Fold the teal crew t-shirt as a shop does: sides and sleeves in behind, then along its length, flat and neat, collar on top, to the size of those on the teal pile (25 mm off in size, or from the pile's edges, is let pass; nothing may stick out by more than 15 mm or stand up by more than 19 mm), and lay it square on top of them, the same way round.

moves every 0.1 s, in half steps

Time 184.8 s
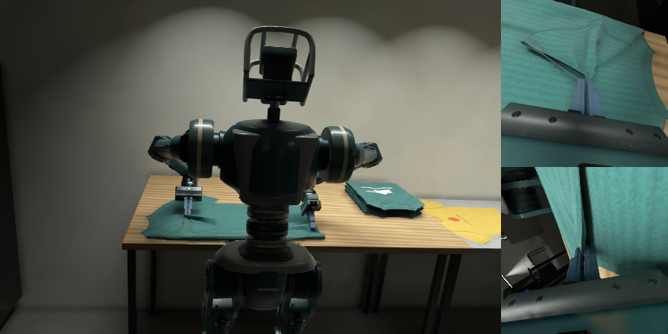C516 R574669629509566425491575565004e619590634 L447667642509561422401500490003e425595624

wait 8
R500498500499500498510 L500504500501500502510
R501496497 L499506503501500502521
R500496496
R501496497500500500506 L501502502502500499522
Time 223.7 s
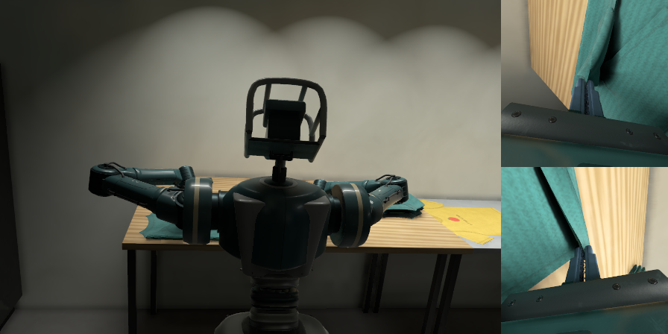C516 R573665674493568573493426567004e631607585 L446650638492568573507574433003e397602548

R501508491 L503538464506500500500e486514475
R501508491504500500500 L504536466504500500500e491510482
R502508493 L503534469
R502508493 L503532469
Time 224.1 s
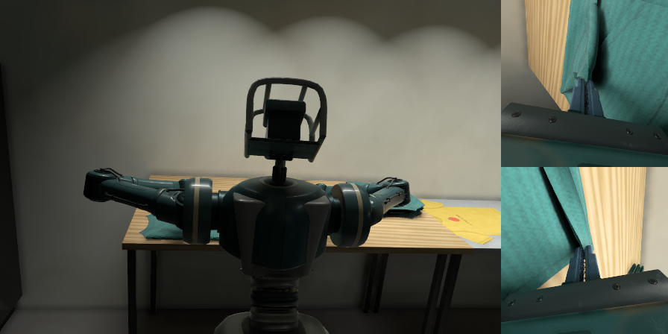C516 R573667672492565575493424565004e632609584 L447657631492565575507576435003e395605544

R502506493 L502530471502500499500
R502506493502500499500 L501528474
R502506493503500501500 L501524476
R500506496 L503522480
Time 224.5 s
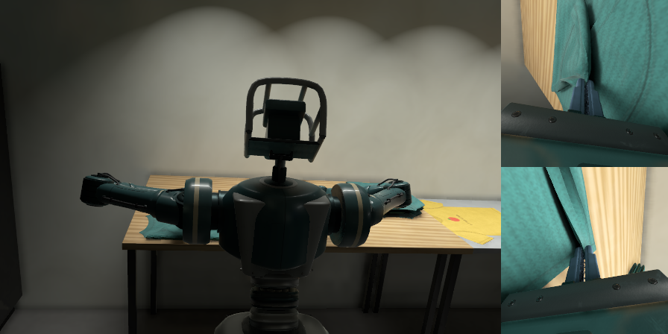C516 R573668670492564576494424564004e633610583 L447663626492565576507576436003e394608541

R500504496 L502518482503500501500
R499502496502500499500 L501516485
L501514487
R502502499 L501512491
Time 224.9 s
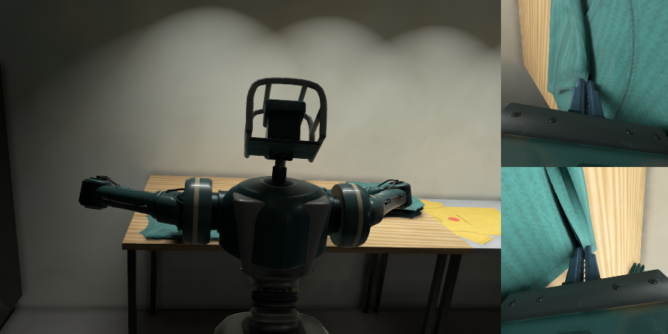C516 R573669670492564577493423563004e633610583 L448666623492564577507577437003e394610539

R502502499 L500506494
L501502497
hold
hold
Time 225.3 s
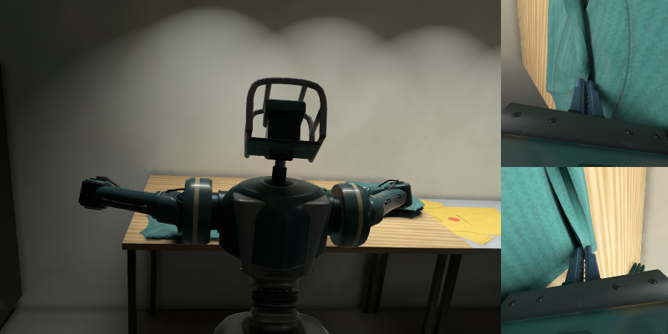C516 R573669670492564577493423564004e633611582 L448667622492564577507577437003e394610539

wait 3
R501500497 L499500496
L499500492
R502500495 L502502489
R504500494 L502502489
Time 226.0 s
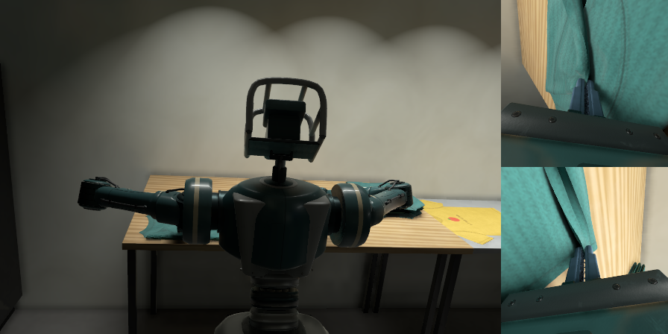C516 R573669669492564577493423564004e634611582 L448667621492564577507577437003e393610538

R504500494 L500502489
R502500495 L501502491
hold
hold
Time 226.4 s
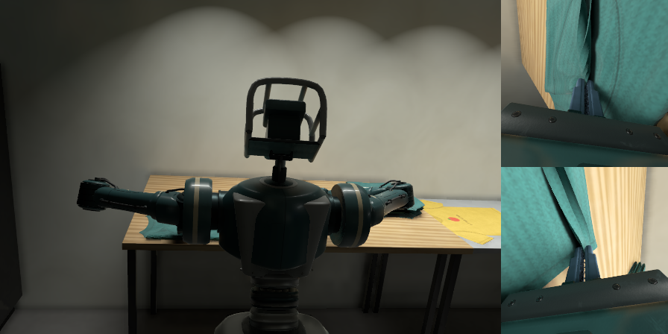C516 R574669668492564577493423564004e635611581 L448667619492564577507577437003e393611537

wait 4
L499500498
hold
hold
R501498502500500500510 L500498504500500500510
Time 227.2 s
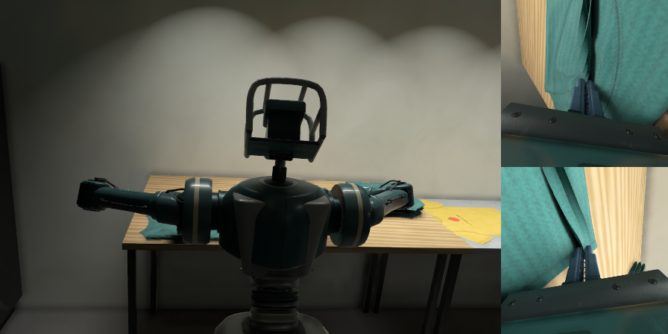C516 R574669668492564577493423564006e635611581 L448667619492564577507577437003e393611537

R500496506 L498496507500500500511
R498494507e497492503 L500494506
R498494505500500500508e497492503 L500494504500500500508
R501494502e502490499 L499494503
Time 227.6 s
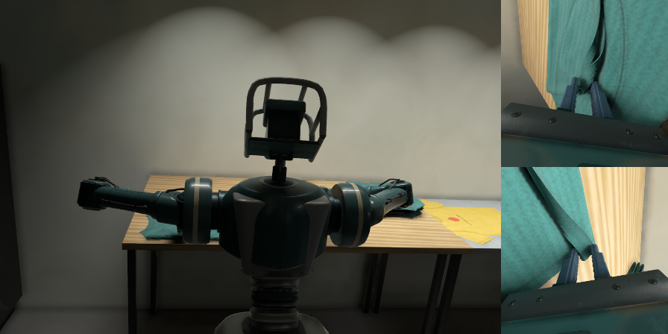C516 R574668669492564577493423564022e634609582 L448666620492564577507577437022e393610538

R502494499e500496500 L500494500
R501494491 L502494493
R502496482500500500504 L502494484500500500504
R502496471 L502494473
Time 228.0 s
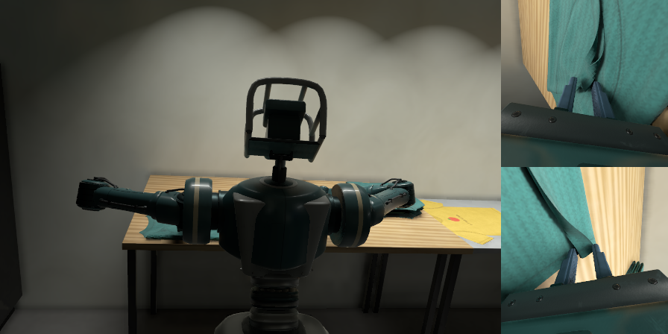C516 R574667667492564577493423564026e635609581 L448665618492564577507577437026e393610537

R504494466 L504494466
R504494466 L504496466
R502494471498500501503 L501494470498500501503
R502494478487500499500 L501494476487500499500
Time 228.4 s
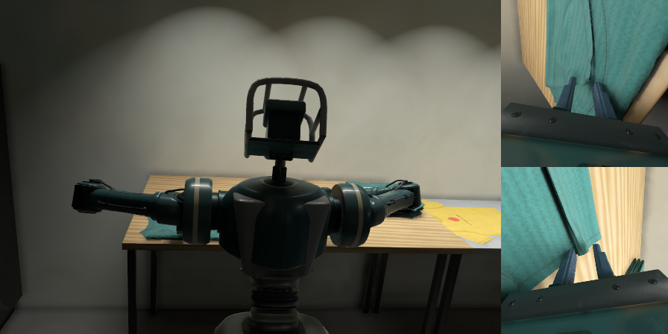C516 R575665660492565576494424565029e639609577 L449664611492565576507576435029e392610532

R500492483475500497500 L501492480475500497500
R497488486469500497500 L502488482471500496500
R494486485469500497504e490484508 L502484484469500497503e502474512
R493480483469500497500e481468516 L502480484469500497500
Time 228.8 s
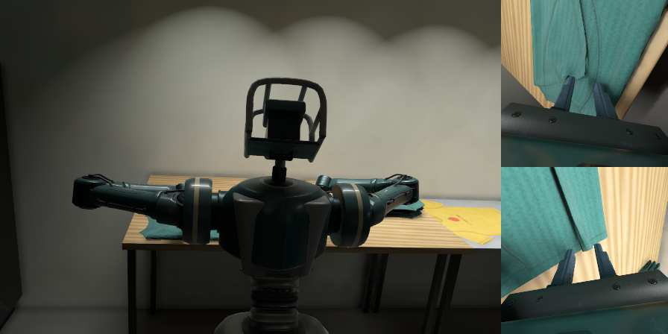C516 R574663657494580560492440579033e637604579 L449661607494580560508560421032e392607532

R492478484468500495500e479460517 L501476485469500497500
R489468487468500495500e475462518 L501472485469500497500
R489468487467500498503 L501468487467498498504
R489464487469500497500 L502464489467498498500
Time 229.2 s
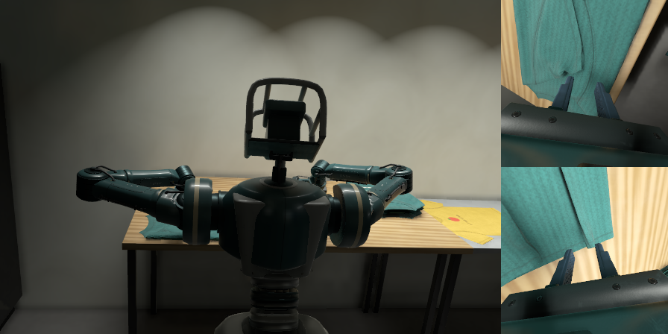C516 R572656654496592540491460591036e632597583 L450655604495592540510540409036e393602536

R487466488471500496500 L503466490471500496500
R489478494480500499500 L502478493481500496500
hold
R502500499
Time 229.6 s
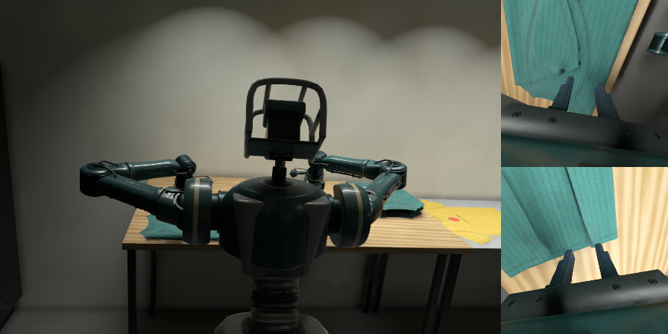C516 R570652653497596529490471595036e628594586 L450651603497596529510530405036e394599539

hold
hold
R500492500e500488500 L500492500e501488502
R500476500e500474500 L500476500e501472502
R500460500e500458500 L500460500e500458500
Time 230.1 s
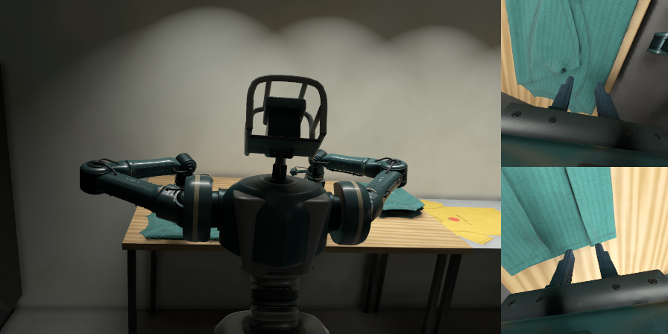C516 R570650653497596529490471595036e628592586 L450648603497596529510530405036e394596539

R500450500e500452500 L500450500e500452500
R500442500e500448500 L500442500e500450500
R500444500e500450500 L500444500e500452500
R500450500e500452500 L500450500e500452500
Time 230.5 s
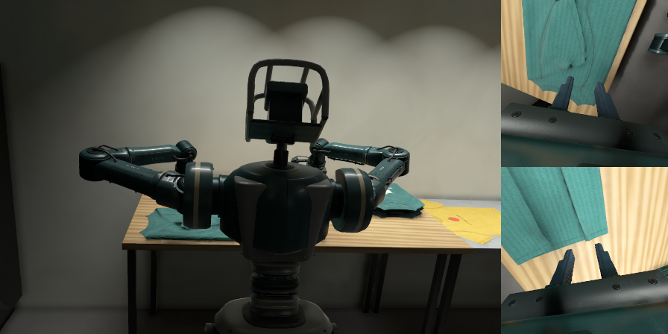C516 R570638653497596529490471595036e628581586 L450637603497595530510530405036e394586539

R500460500e500456500 L500460500e500454500
R500472500e500464500 L501472502e501462502
hold
hold
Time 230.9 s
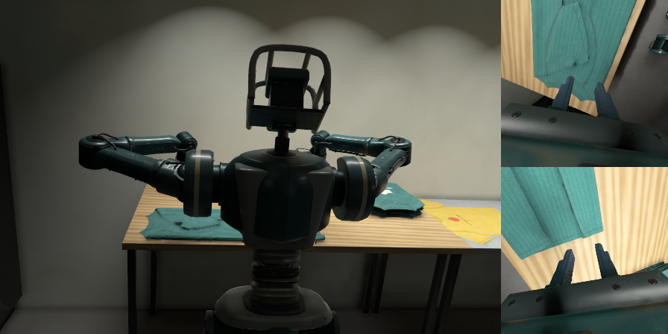C516 R570632653497596529490470595036e628574586 L450631603497595530510530405036e394578539

hold
hold
hold
hold
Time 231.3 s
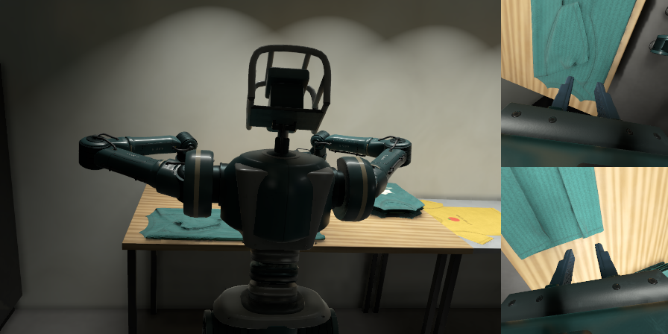C516 R570632653497596529490471595036e628574586 L450631603497595530510530405036e394579539

B501497503
B502493509
L500500500 B503488515
B504484520
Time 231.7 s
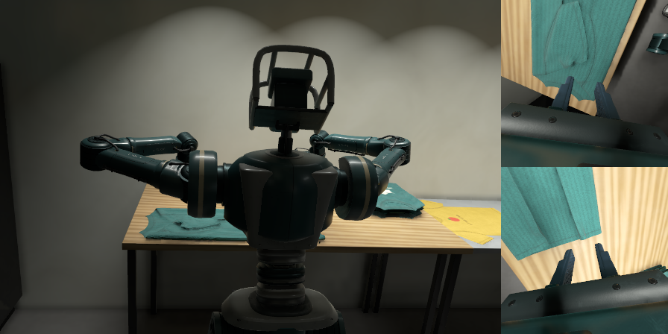C516 R569632655496596529488471595036e628574589 L450631602496595530513530405036e396579537

B506480524
B507476529
B508472534
B509469538
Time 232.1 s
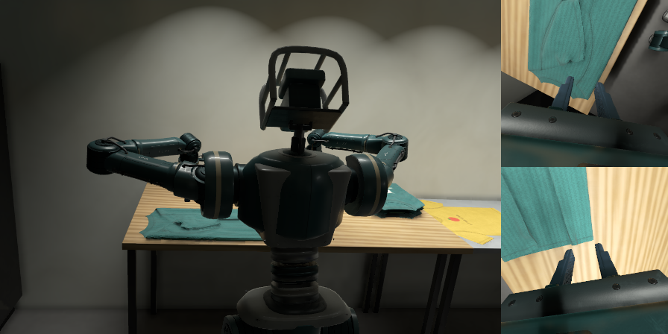C516 R566632663493596529479471593036e631574601 L452631599494595529522530407036e403579530

B510467541
B511465543
B512464545
B512462546
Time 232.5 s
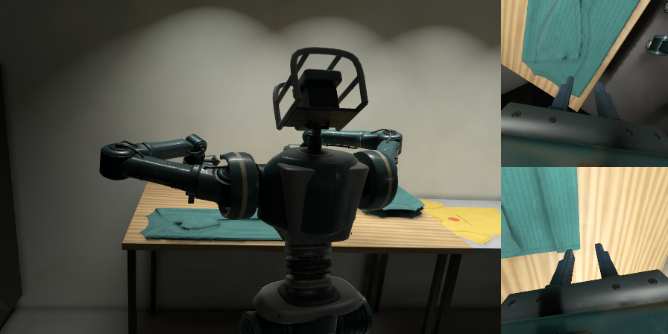C516 R560632673490596528467471590036e632574620 L455631595490595528533530411036e416579520

B512462547
B512462547
B512463547
B511463546
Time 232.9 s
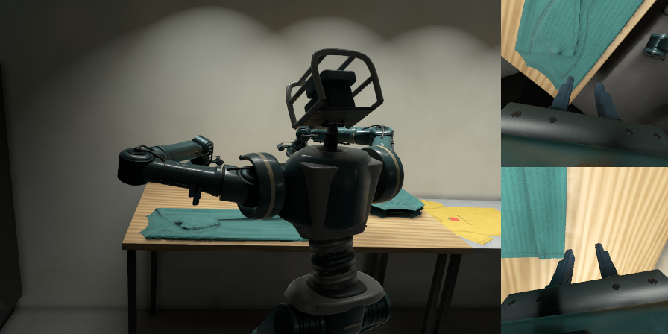C516 R552632683486596526455471584036e631574640 L459631592486595526546530416036e430579512

B510465544
R500500500 B510467541
B509469538
B509472534
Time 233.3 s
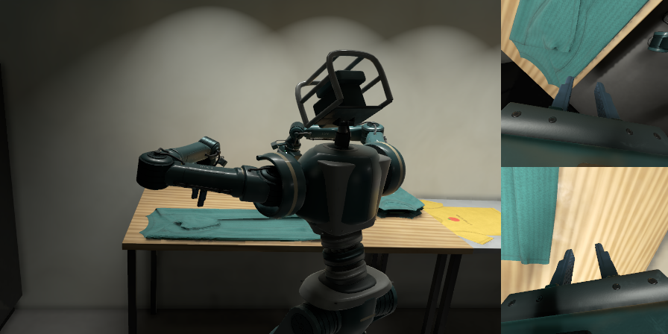C516 R544632691483596524445471578036e627574658 L463631589483595524555530422036e444579506

B507476530
B506480525
B505483521
B504487515
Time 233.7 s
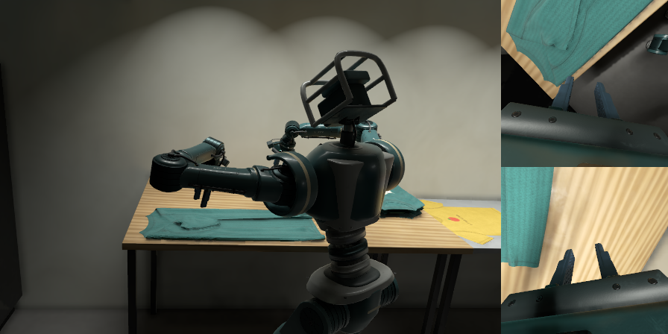C516 R539632695481596523440471574036e624574669 L465631587481595523561530426036e453579503

B502492510
hold
hold
hold
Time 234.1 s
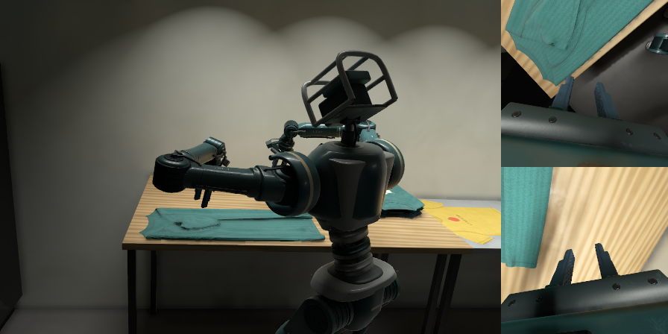C516 R538632695481596523439471574036e623574672 L466631587481595523561530427036e455579503

hold
hold
hold
R509504495499494498500 L524500508499496498500
R517506489499488496500 L551500515499492496500
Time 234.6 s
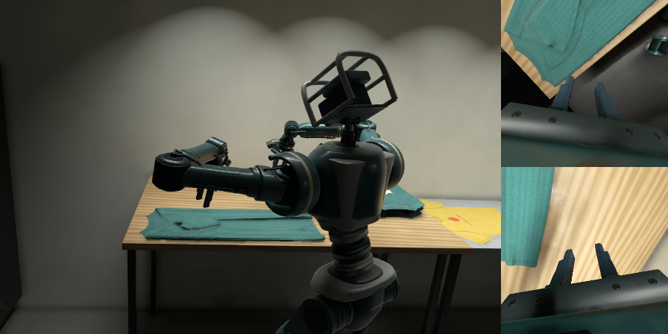C516 R539633695481596522437471572036e624574672 L469631588482596522563529428036e455578504

R525510486499484496500 L567502519499488496500
R526510485498484494500 L573504521499486496500
R528512485498482494500 L578504523499486496500
R528512483498480494500 L582504524498484494500e500472584
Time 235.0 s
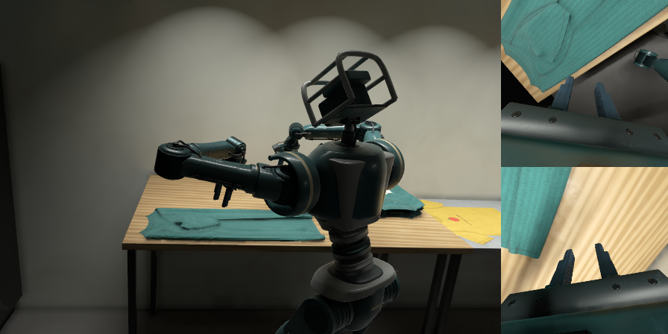C516 R545635692482597518427475564036e629575671 L484632593482596519571527434036e453575518

R531514481497478493500 L587504526498484494500e507472594
R531514481497476493500 L589506525498482494500
R534514482497476493500 L592508526497482493500
R533516481497476493503 L592510526497480493500
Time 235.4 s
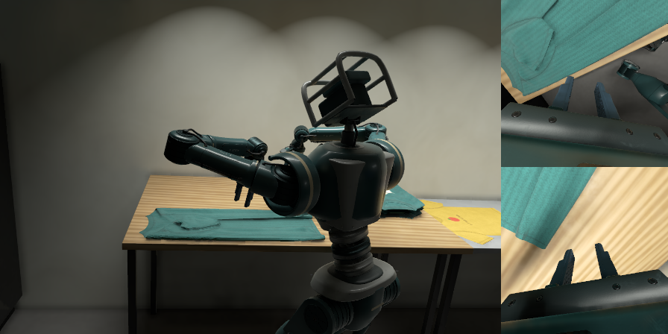C516 R552638688484598514416480550036e634577671 L503633598483597515580522444036e456570539

R533516481496474491500 L594510528497480493500
R533516481495472491500 L594512526497480493503e541490600
R531518481495472491500 L591512525499478492500e550494594
R531518481496472491500 L589514525499478492500e554500588
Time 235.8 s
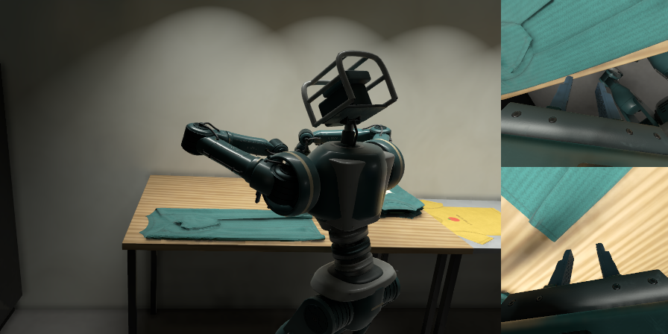C516 R559642684488599508407487533039e639579670 L523635604486598511589518457039e464568561

R529518482496472491500 L589516525497478493500
R528518483497472493500 L586516522497478493500
R524518484497470493500 L582516522497476493500
R522518485496470491500 L577518521497476493500
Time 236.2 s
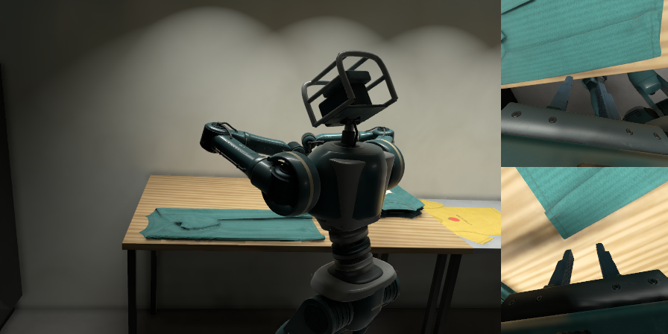C516 R564645680493600504401493512039e642580669 L541639609489599506595512472039e477570577

R518520486496470489500 L572518519497478493500
R517520489496472491500 L567518517499478492500
R513518490497476493500 L562518515499478492500
R512518491498480494500e500496500 L557518514497478493500
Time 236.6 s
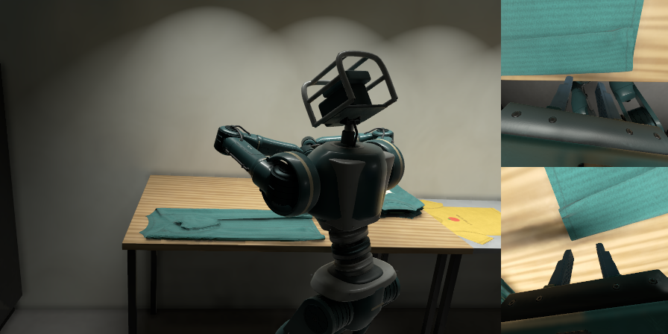C516 R568649678499600500400499493039e642582669 L554643613494600503599507488039e487574587

R507518491 L552520512498480494500
R505518492 L545520510498484494500
R505518492 L540520510500490496500
R504518494500500500500 L540522508501492497500
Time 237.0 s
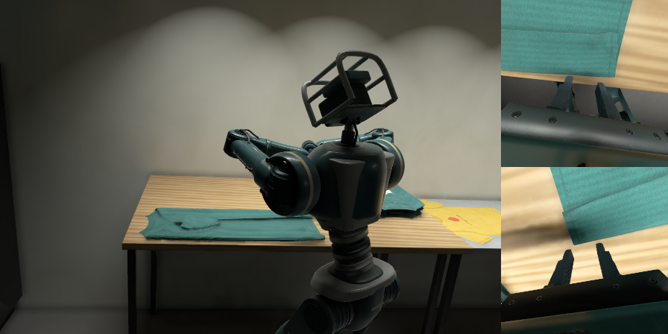C516 R569653676500600500401500490039e642582669 L564647615496600502600504499039e495578592

R504518494 L537524507499492498500
R504518494 L533526508499494496500
R503516497 L529526508499494498500
R503516497 L526526505499494498500
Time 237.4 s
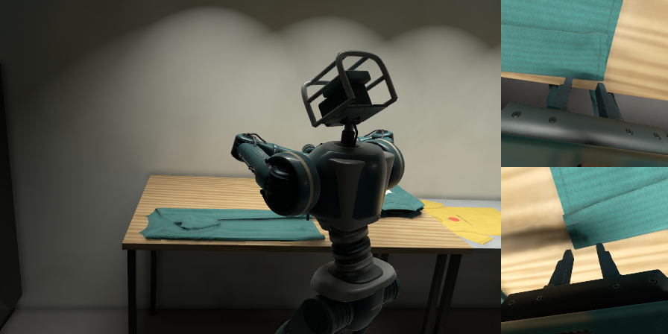C516 R570657675500600500401500490039e643583669 L571653616498600501600502504039e502581595

R503516497 L523526504499494498500
R501514497 L519526504501494497500
R501512497 L514524503501494497500
R501512497 L514522503499496498500
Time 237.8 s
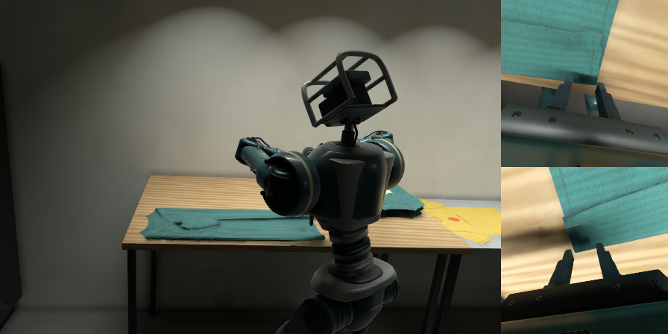C516 R570660674500600500401500490039e643584669 L575658617499600500600501508039e505585597

R499512498 L511520502499496498500
R500510500 L507516502
L503510501500498500500
hold
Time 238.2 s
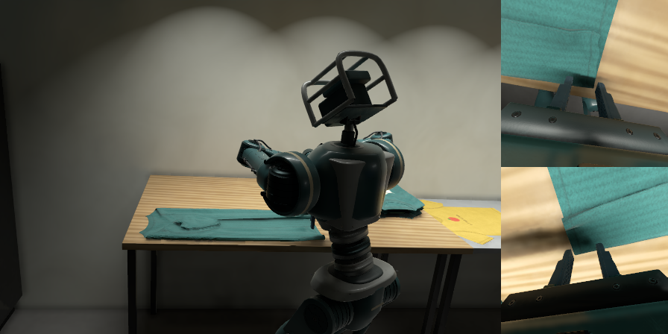C516 R570661674500600500401500490039e642585669 L576661618500600500599500510039e507587598

hold
hold
R497512499 L496510500
R496522500 L491520499
R496528500 L491524499
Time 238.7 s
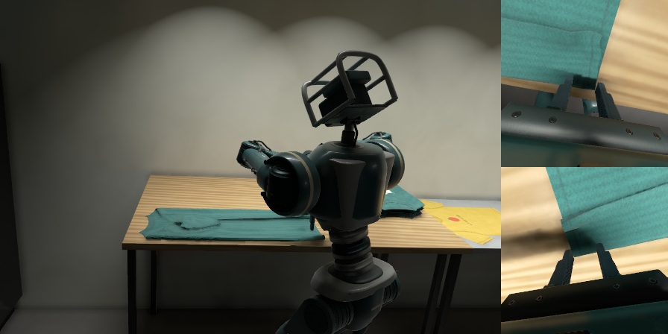C516 R570664674500600500401500490039e641586670 L575663617500600500599500510039e506588597

R496524500 L492520501
R495522498 L494518500
R497518499 L496518500
R498514501 L498516501
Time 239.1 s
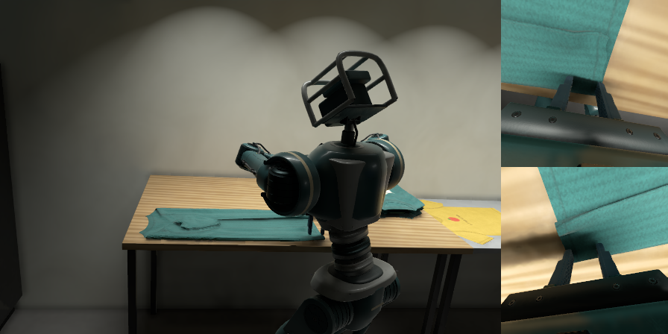C516 R569668674500600500401500490039e640587670 L574667617500600500599500510039e506590597

R500514500 L500512500
R500512500 L500512500
R500512500 L500512500
R500510500 L500510500
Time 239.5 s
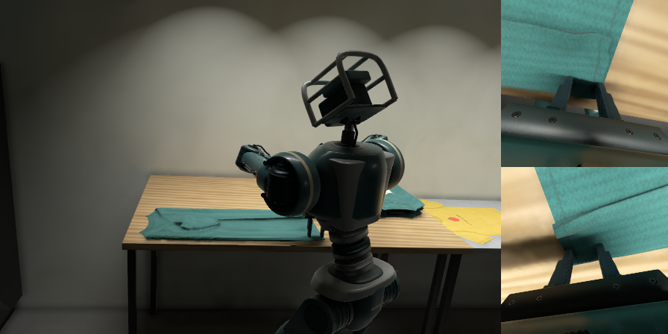C516 R569671674500600500401500490039e639588670 L574670617500600500599500510039e506591597

R500510500 L500508500
R500508500 L500508500
R501508502 L500508500
hold
R500508500
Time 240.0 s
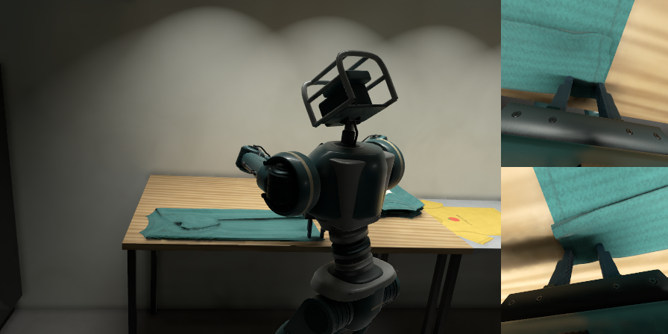C516 R569672674500600500401500490039e639589670 L574671617500600500599500510039e506592597

hold
hold
R498508501500500500496 L498506501500500500496
R498508501500500500490 L497506499500500500490
R498508501500500500496 L496506500
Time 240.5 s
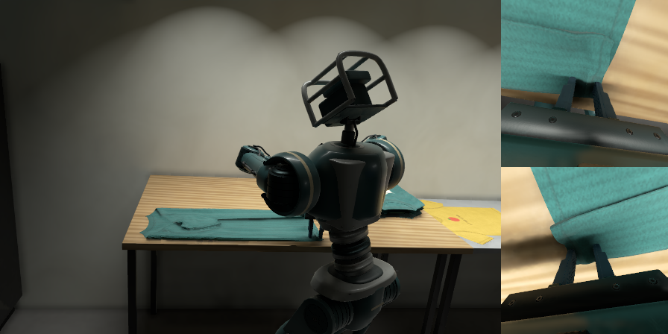C516 R568672674500600501401500490030e638589671 L573671617500600501599500510030e506592597

R497508499498500501497 L496506500500500500497
R496508500 L494508500
R496508500500500500490 L494508500498500501496
R497508499500500500496 L494506500
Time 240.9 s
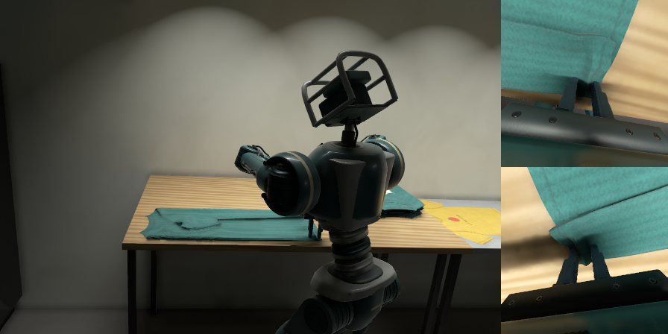C516 R568672674500600501401500490023e638589671 L573671617500600500599500510024e505592597

R497508499500500500497 L494506500500500500495
R497508499 L494508500500500500500
R497508499498500501495 L494508500500500500495
R497508499 L494506500
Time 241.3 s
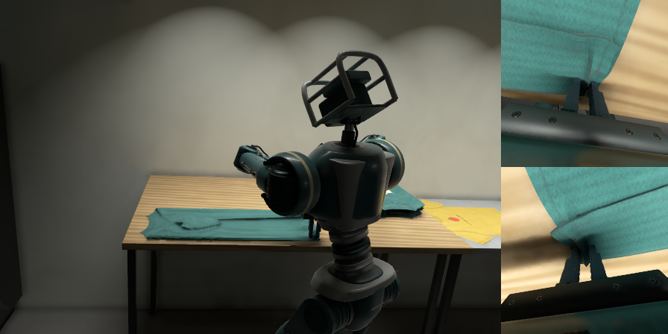C516 R567672674500600501401500490016e637589671 L572671617500600501599500510016e505592597

R497508499497500499495 L494508500498500501495
R496508500 L494508500
R496508500500500500496 L494506500500500500497
R496508500 L491508499
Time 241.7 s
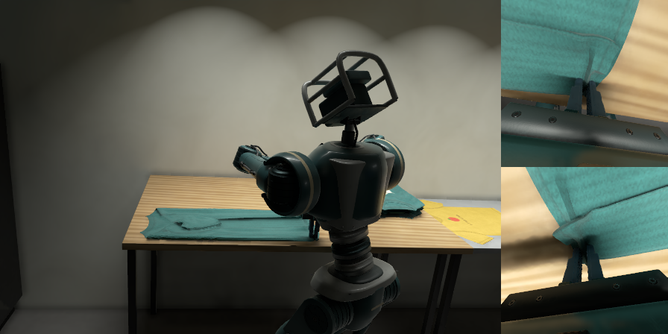C516 R566672674500600501401500490010e636589671 L571671617501600500600499510009e504592596

R495508498500500500496 L491508499500498500497
R495508498
R496508500 L494508500499500503500
R496508500 L492508501
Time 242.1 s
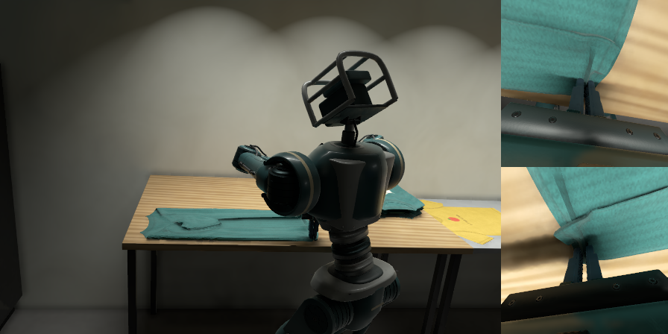C516 R565672674500600501401500490008e635589671 L571671617500600500599500510005e503592596

L491508499
R497508499 L491508499500500500490
hold
hold
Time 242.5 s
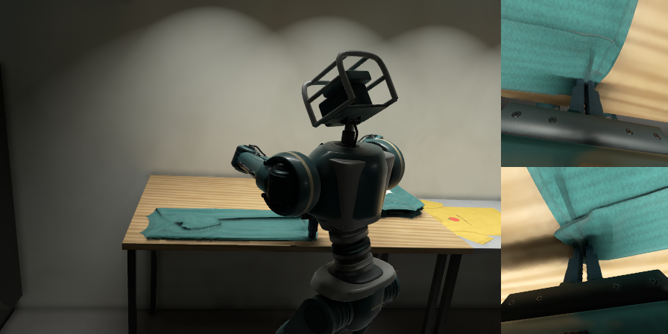C516 R565672673500600501401500490008e635589671 L570671617501600501599499510004e502591596

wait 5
R500504500 L496502500
R497498499 L494498500
R497494499 L494492500
R497488499 L496486500
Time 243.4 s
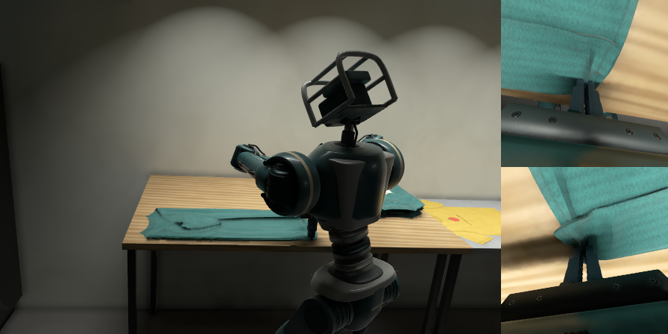C516 R565671673500600500401500490008e635589671 L569669617500600500599500510004e502591596

R496482500 L496482500
R494478500 L496480500
R491476499e494484500 L491476499
R490474497 L490474497
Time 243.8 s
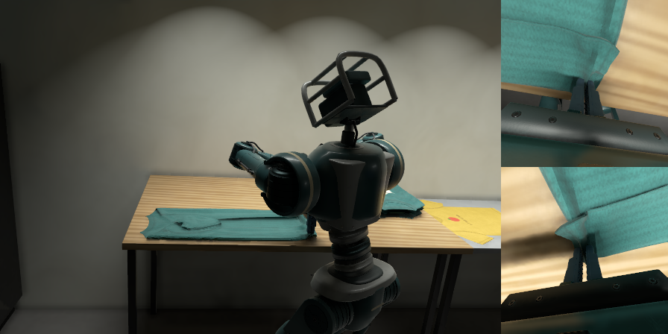C516 R563666673500600501401500490008e635587671 L568665617500600500599500510004e500588595

R493484498499500498500 L491482499
R497494499
hold
hold
hold
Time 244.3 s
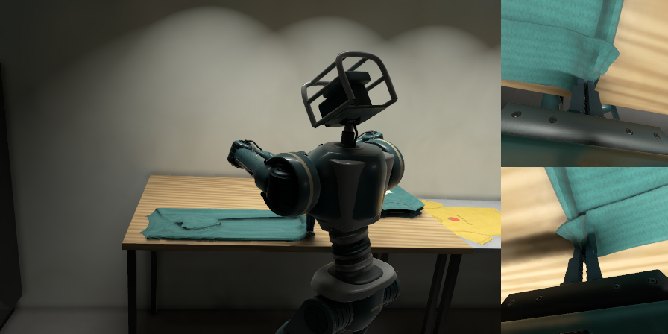C516 R563664673501600500401501490007e634585672 L567663617500600500599500510004e499587595

hold
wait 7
R503510501 L504512500
R507522502 L507524502
R510526503 L509530501
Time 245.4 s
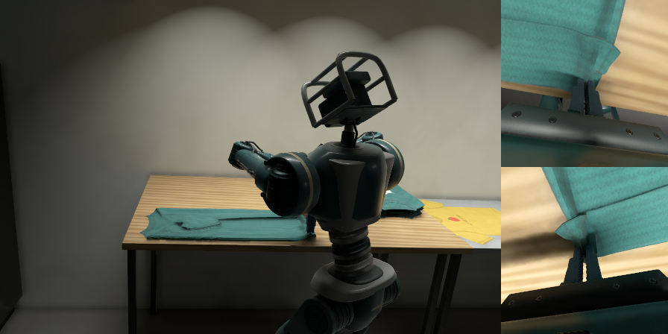C516 R563666673501600500401501490007e634586672 L568666617500600500599500510004e500589595

R510522503501500502500 L507526502
R507516502 L507520502
R504512500 L509514501500500500510
L510506503500500500506
